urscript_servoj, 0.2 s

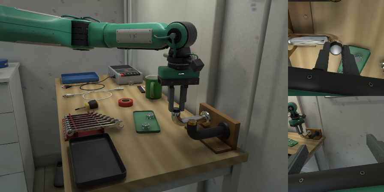R joints 37 22 -15 113 -99 60 -29, 613 -75 321, 40 91 -7, 92 -39 8, 110. L joints 51 75 -48 88 -99 93 -46, 541 590 99, 0 -1 -100, -82 -57 0, 23. Torso joints 596. Camera 718 -47 354, -38 87 -32, 91 41 1
servoj([0.6388, 0.3884, -0.2559, 1.9787, -1.7260, 1.0488, -0.5073]) # right
rq_move(0) # right
servoj([0.8825, 1.3066, -0.8341, 1.5430, -1.7354, 1.6275, -0.8008]) # left
rq_move(203) # left
set_torso([0.596])

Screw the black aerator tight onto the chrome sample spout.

servoj([0.8903, 1.3071, -0.8445, 1.5405, -1.7328, 1.6279, -1.2816]) # left
rq_move(255) # left
